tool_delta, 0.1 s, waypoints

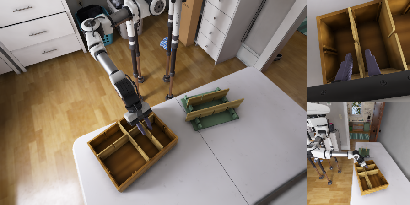R -39 724 334, 37 83 -43, -76 0 -65, 28. Base. Camera 1545, -1 83 55, 100 1 0

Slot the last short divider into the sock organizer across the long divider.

R533481457499501501500 B500500500
